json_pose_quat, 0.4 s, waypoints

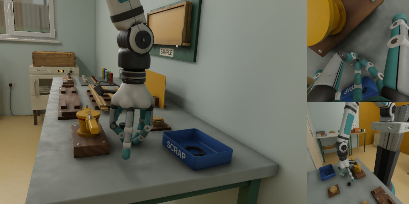R 591 62 15, 0 0 -100, 99 -17 0, 12, tips 0 -15 147, 107 -35 134, 8 11 146, -8 11 147, -107 -35 134. Base. Camera 371 -467 257, 45 86 -24, 89 -45 6
{"arm": {"position": [0.591, 0.062, 0.015], "rotation": [0.002, -0.764, -0.645, 0.000], "gripper": 0.012, "thumb": [0.000, -0.015, 0.147], "index": [0.107, -0.035, 0.134], "middle": [0.008, 0.011, 0.146], "ring": [-0.008, 0.011, 0.147], "little": [-0.107, -0.035, 0.134]}, "base": [0.000, 0.000, 0.000]}

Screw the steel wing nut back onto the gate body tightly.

{"arm": {"position": [0.592, 0.063, 0.045], "gripper": 0.000, "thumb": [0.000, -0.009, 0.144], "index": [0.101, -0.032, 0.139], "middle": [0.005, 0.008, 0.144], "ring": [-0.005, 0.007, 0.144], "little": [-0.101, -0.033, 0.139]}}
